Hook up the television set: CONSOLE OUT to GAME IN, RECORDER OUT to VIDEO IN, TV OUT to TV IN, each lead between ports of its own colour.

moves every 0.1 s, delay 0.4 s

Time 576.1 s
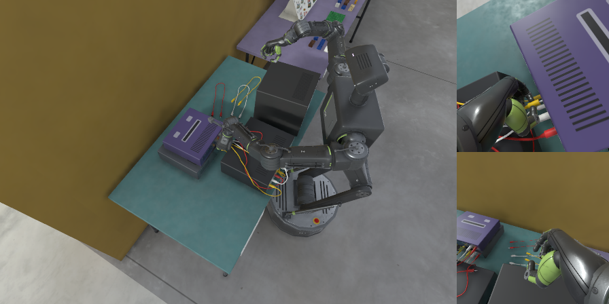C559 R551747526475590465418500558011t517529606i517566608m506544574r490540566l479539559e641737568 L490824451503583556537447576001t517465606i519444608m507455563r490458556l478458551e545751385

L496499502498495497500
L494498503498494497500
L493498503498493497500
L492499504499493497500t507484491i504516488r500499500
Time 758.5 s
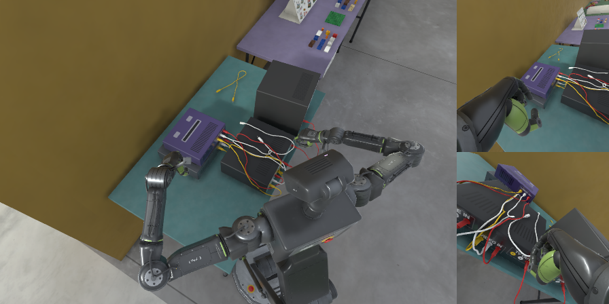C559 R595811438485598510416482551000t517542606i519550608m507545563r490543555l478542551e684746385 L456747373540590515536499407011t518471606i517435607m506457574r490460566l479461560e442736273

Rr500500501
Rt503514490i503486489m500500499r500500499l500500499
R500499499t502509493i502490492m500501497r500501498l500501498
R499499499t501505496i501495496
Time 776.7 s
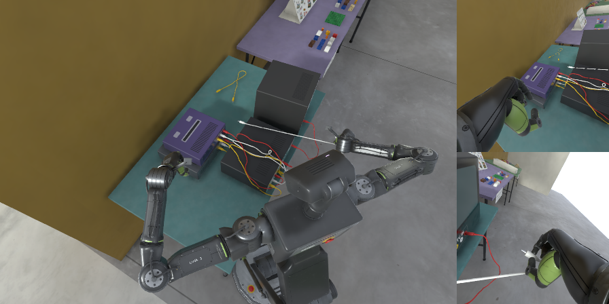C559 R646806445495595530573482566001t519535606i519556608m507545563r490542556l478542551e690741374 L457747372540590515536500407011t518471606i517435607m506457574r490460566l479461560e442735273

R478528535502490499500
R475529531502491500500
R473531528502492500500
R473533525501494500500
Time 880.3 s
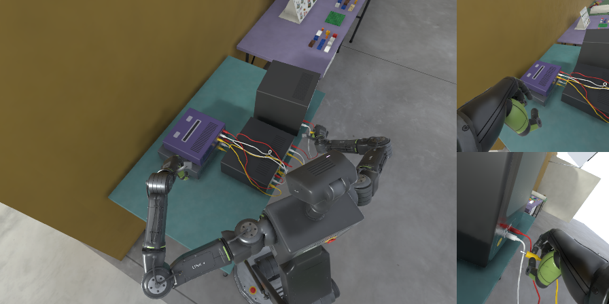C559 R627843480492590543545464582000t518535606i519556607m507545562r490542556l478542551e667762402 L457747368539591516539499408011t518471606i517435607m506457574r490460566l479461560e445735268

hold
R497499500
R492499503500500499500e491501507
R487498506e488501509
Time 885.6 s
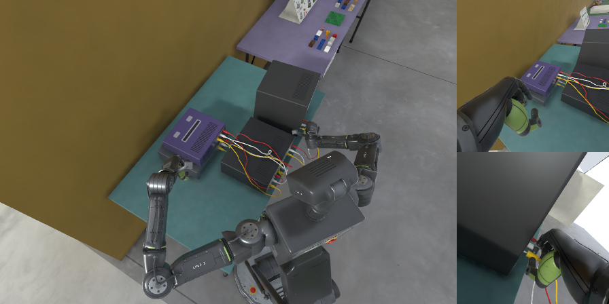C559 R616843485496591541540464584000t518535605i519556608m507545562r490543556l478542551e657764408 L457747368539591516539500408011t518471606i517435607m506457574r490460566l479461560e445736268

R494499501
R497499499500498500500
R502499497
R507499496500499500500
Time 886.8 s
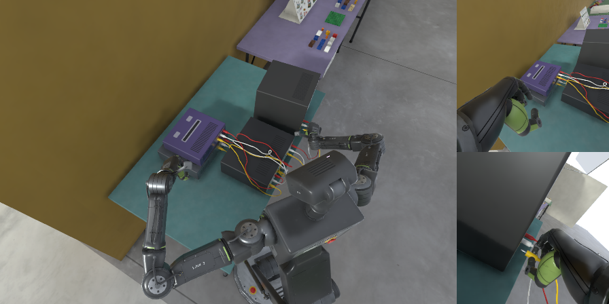C559 R618843484495591541537464586000t520535606i519556607m507545562r490543556l478542551e661763406 L457747368539591516539499408011t518471606i517435607m506457574r490460566l479461560e445736268

hold
R499500503500498500500
R497501505499496500500
R496500504500496500500
R496499503
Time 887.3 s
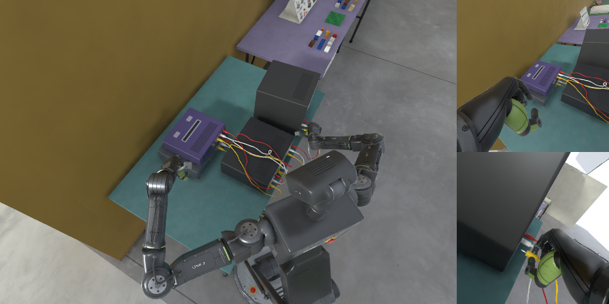C559 R618843484495591541537464586000t520535606i519556607m507545562r490543556l478542551e661763406 L457747368539590516539499408011t518471606i517435607m506457574r490460566l479461560e445736268

R496499502500500500500t501516492
R495500501
R494500502500501501500
R492500502500502501500
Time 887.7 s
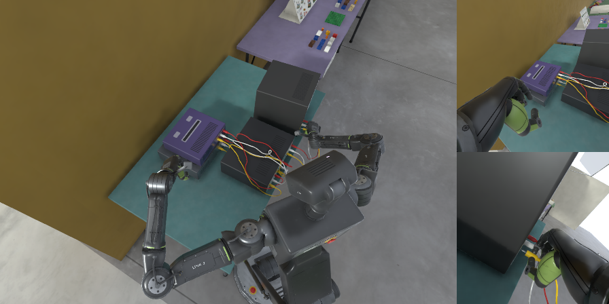C559 R616843486493591540533464587000t520535606i519556607m507545562r490543556l478542551e660763407 L457747368539590516539499408011t518471606i517435607m506457574r490460566l479461560e445736268

hold
hold
hold
R499500499
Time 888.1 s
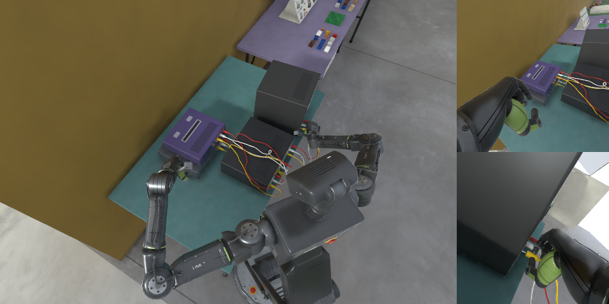C559 R616843486494591541536464586000t519535606i519556607m507545562r490543556l478542551e658764407 L457747368539591516539500408011t518471606i517435607m506457574r490460566l479461560e445736268

R505500496499497500500
R513500493
R520499491500499500500
R522498490
R520499490500499500500e513492493
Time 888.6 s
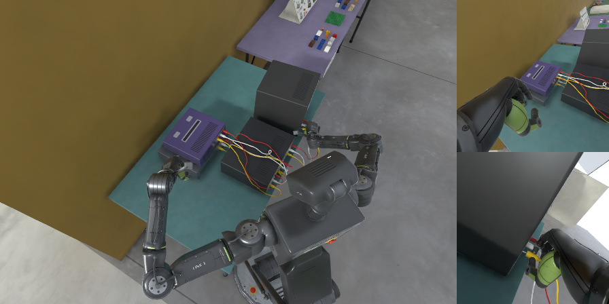C559 R616843486493591541536464586000t519535606i519556607m507545562r490543556l478542551e660763407 L457747368539591516539499408011t518471606i517435607m506457574r490460566l479461560e445736268

R516499492
R512499495
R507500497
hold
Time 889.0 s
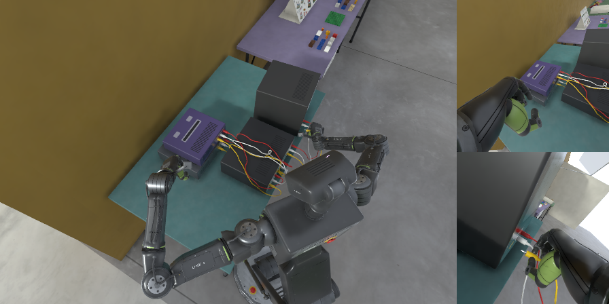C559 R623843483493591540534464587000t519535606i519556607m507545562r490543556l478542551e665762404 L456747368540590516539499408011t518471606i517435607m506457574r490460566l479461560e445736268

hold
hold
hold
hold
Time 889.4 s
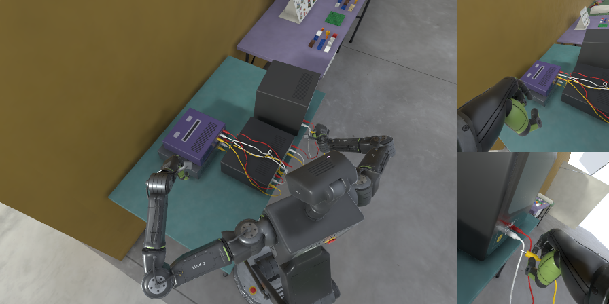C559 R628843480493591540533464587000t519535606i519556607m507545562r490543556l478542551e668760402 L457747368539591516539499408011t518471606i517435607m506457574r490460566l479461560e445736268

hold
R500498499
hold
hold
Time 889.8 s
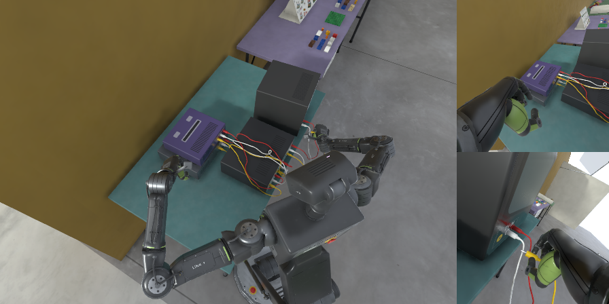C559 R628843480493591540533464587000t519535606i519556607m507545562r490543556l478542551e668760402 L457747368539591516539499408011t518471606i517435607m506457574r490460566l479461560e445736268

R500499499
hold
R499499499
R494499501
R488498504500501501500t501516491i504484488
R483498506501502501500
R481498507501502501500
R483498505
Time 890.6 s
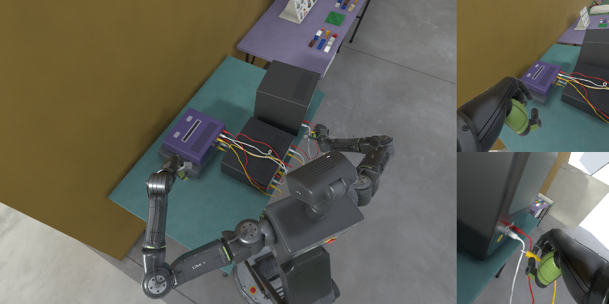C559 R628843480493591540533464587000t519535606i519556607m507545562r490543556l478542551e668760402 L457747368539591516539499408011t518471606i517435607m506457574r490460566l479461560e445736268

R487498504500501501500
R494498502
hold
hold
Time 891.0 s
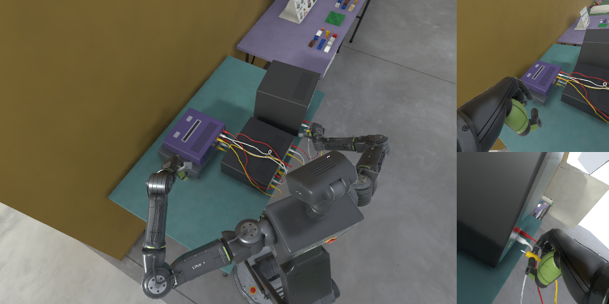C559 R621843483493591541536464586000t519535606i519556607m507545562r490543556l478542551e663762405 L457747368539591516539499408011t518471606i517435607m506457574r490460566l479461560e445736268

hold
hold
hold
hold
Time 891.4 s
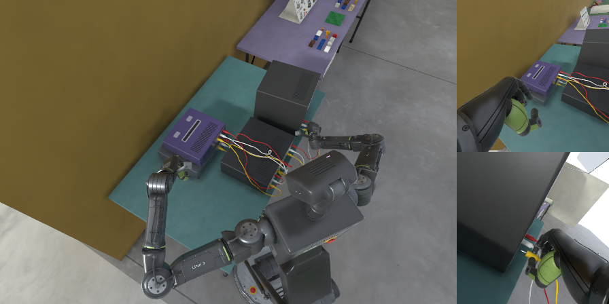C559 R617842484492591541537465586000t519535606i519556607m507545562r490543556l478542551e661763406 L457747368539590516539499408011t518471606i517435607m506457574r490460566l479461560e445736268

hold
hold
R497499501
R494499503501501499500
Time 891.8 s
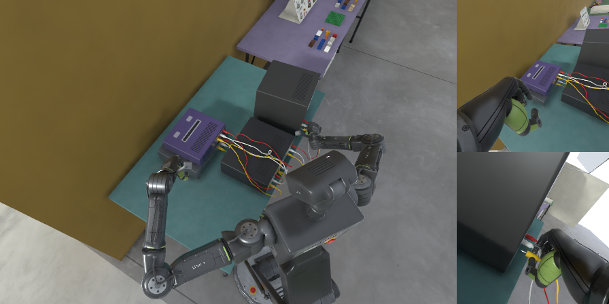C559 R617842484492591541537465586000t519535606i519556607m507545562r490543556l478542551e661763406 L457747368539591516539499408011t518471606i517435608m506457574r490460566l479461560e445736268

R493499503
R495500502500501500500
R496499502500502501500
R495499502501502501500
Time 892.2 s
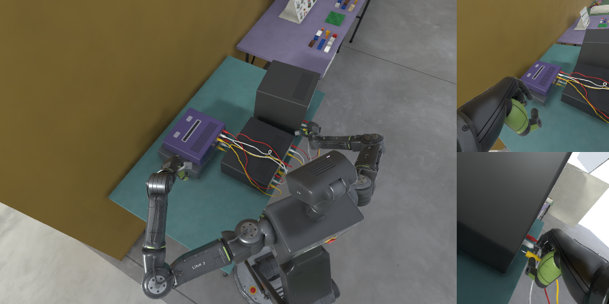C559 R616842485492591541537464586000t519535606i519556607m507545562r490543556l478542551e661763406 L457747368539591516539499408011t518471606i517435607m506457574r490460566l479461560e445736268

hold
R496499501
hold
hold
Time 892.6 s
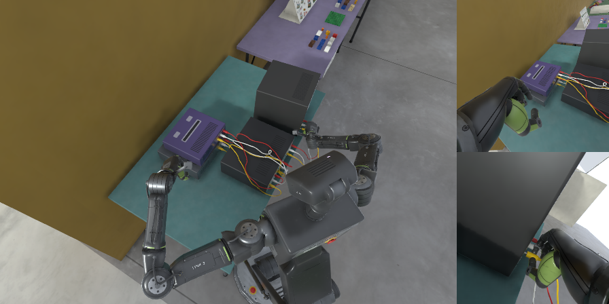C559 R615843486494591542539464584000t517535605i519556607m507545562r490543556l478542551e658765407 L457747368539591516539500408011t518471606i517435607m506457574r490460566l479461560e445736268

R494499501500503501500
R492499501500506502500
R490499502501506503500e489501505
R491499503501507503500
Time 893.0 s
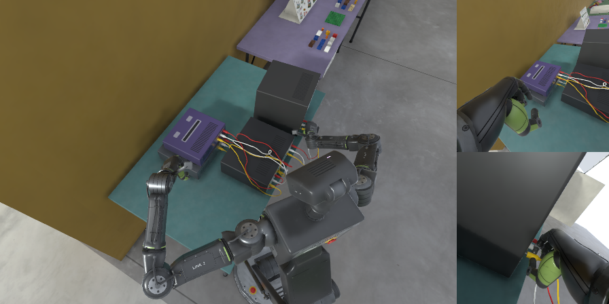C559 R615842486494590542540463584000t517535605i519556607m507545562r490543556l478542551e658765408 L457747368539591516539499408011t518471606i517435608m506457574r490460566l479461560e445736268

R490499503501507503500
R489499503501506503500
R487499504501505502500
R487499504501503502500
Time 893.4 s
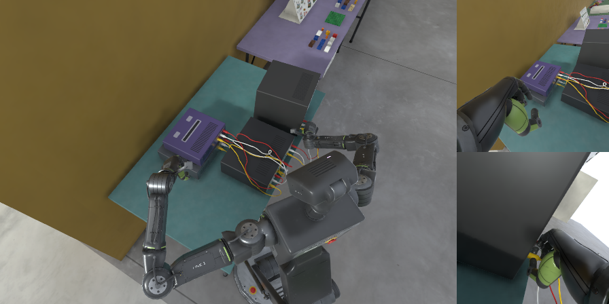C559 R613843486495590544549464579000t515535605i519556607m507545562r490543556l478542551e654766409 L457747368539591516539500408011t518471606i517435607m506457574r490460566l479461560e445735268

R487499504500501502500t506516491i503484490
R488499504500500501500
hold
hold
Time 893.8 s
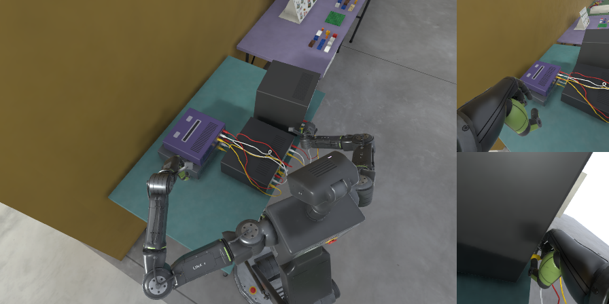C559 R613843487497589546557464574000t513536605i519556607m507545562r490543556l478542551e652767410 L457747368539591516539500408011t518471606i517435607m506457574r490460566l479461560e445735268

R492498501499493499500
R495498499498489497500
R495498499498491497500
R493498499499495499500
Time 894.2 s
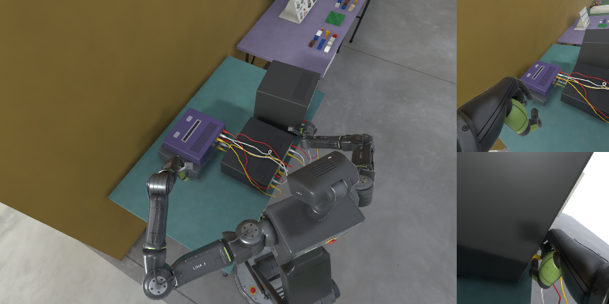C559 R613843487497589546558464573000t512536604i519556607m507545562r490543556l478542551e651768410 L457747368539591516539500408011t518471606i517435607m506457574r490460566l479461560e445735268

R491498500500501502500
R488498501501507503500
R485498503502508503500
R483498504502506503500
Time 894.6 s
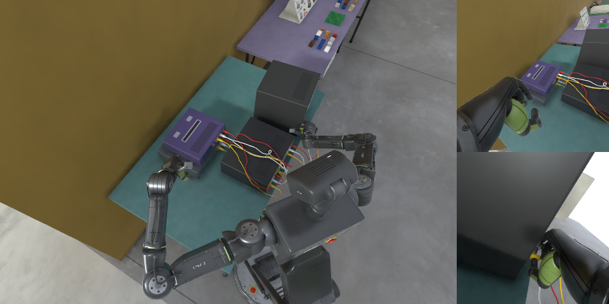C559 R613842486495590544548464580000t514536605i519556607m507545562r490543556l478542551e654766409 L457747368539591516539499408011t518471606i517435608m506457574r490460566l479461560e445735268

R485497503501503503500
R486497503
hold
hold
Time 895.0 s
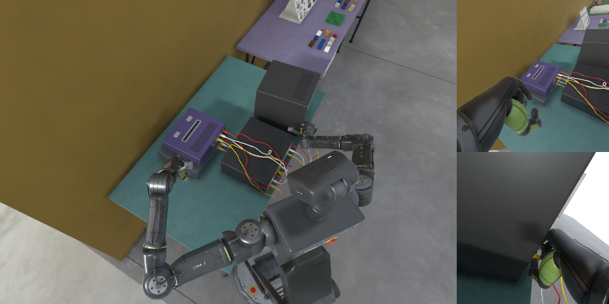C559 R612843487497589546558464573000t512536605i519556607m507545562r490543556l478542551e651768410 L457747368539591516539500408011t518471606i517435607m506457574r490460566l479461560e445735268

R490498502500499500500
R491498502t506511494i502487492
R496498500t502504498i500495498
R501498499t500499500i500501500
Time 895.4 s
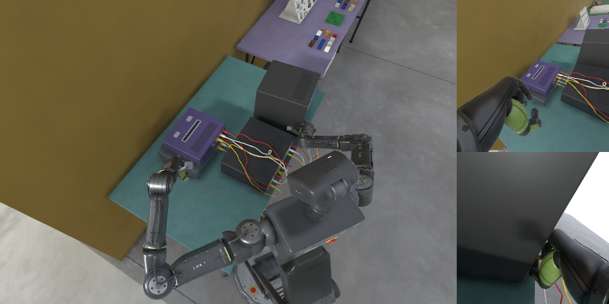C559 R611843487497589546560465572000t512536605i520556607m507545562r490543556l478542551e650769410 L457747368539591516539500408011t518471606i517435607m506457574r490460566l479461560e445735268

R502499499t500496501i500503500
Rt500495501i500504499
Rt503492502i500508500m500499505r500499502l500498504
Rt504495500i499506500m500499506r500498506l500499503
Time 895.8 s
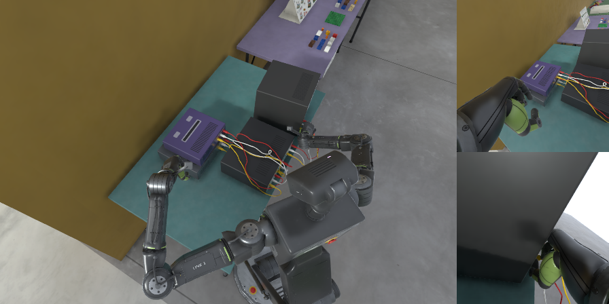C559 R611842487496589546559465573000t511536605i518557608m507545562r490543556l478542551e650768410 L457747368539591516539500408011t518471606i517435607m506457574r490460566l479461560e445735268

R503495497t505498500m500501507r500499504l501498506
R504490494t503501500m500500506l501499504e507492500
R504484490m500500505r500500502l500500503e511488499
R506480488t501501500l500500502
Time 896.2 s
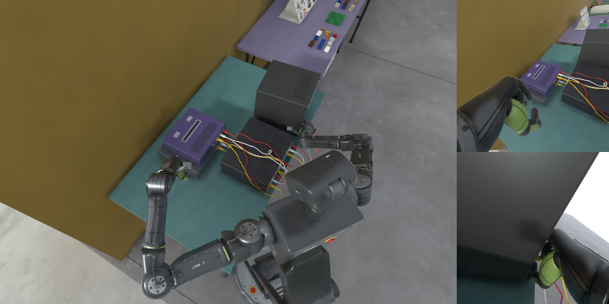C559 R611842487496589546559465573010t513529606i519564608m507544565r490542558l478540553e651768410 L456748368540590516539499408011t518471606i517435608m506457574r490460566l479461560e445735268

R516477487t501500500r500500502
R526474487m500500501r500500502
R531469486r500500502l500500501
R533464485
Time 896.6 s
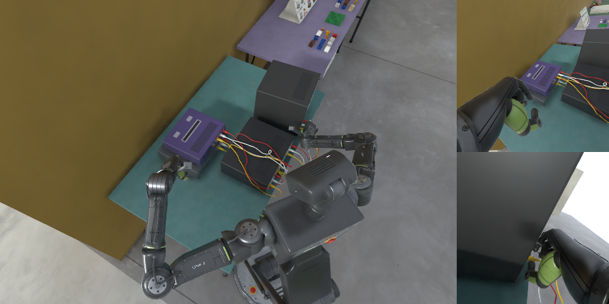C559 R613836483496589546559465573011t517529606i518566608m507544573r490541562l478539558e656764409 L457747368539590516539499408011t518471606i517435607m506457574r490460566l479461560e445735268

R531459486r500499501
R527457488r500499501
R523458490r500499501l501500500
R518461492
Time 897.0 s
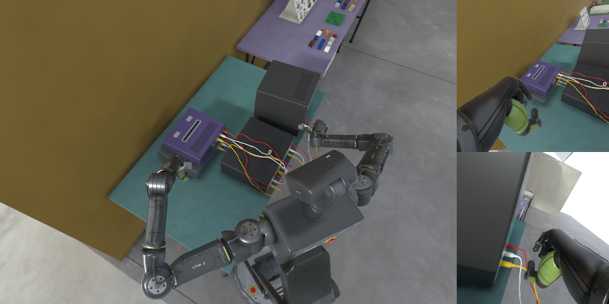C559 R624825477496589546559464573011t517529606i518566608m507544574r490541564l478539559e667758403 L457747368540590516539499408011t518471606i517435607m506457574r490460566l479461560e445735268

R512470495
R508480497
R504490498
hold
